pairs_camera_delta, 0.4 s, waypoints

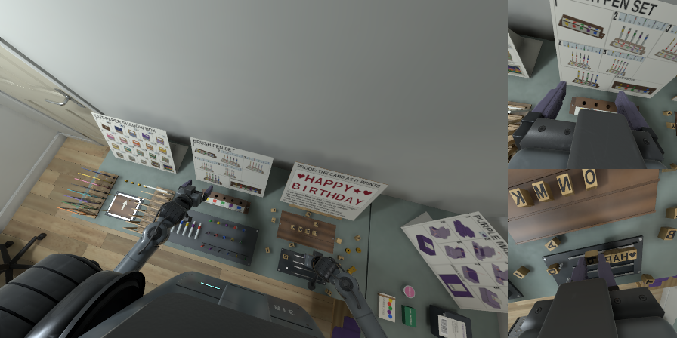R 274 444 835, 0 32 95, 95 28 -9, 23. L -250 79 791, 18 -38 91, 96 25 -8, 94. Base. Camera 1005, 0 -31 -95

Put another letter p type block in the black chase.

R: position x=-2 y=+11 z=-3 rotation rx=-0.1 ry=+14.4 rz=+42.5 grip=-8 | L: position x=+0 y=+0 z=+0 rotation rx=-0.4 ry=+0.0 rz=-0.1 | base forward=+0 left=+0 turn_left=+0.0
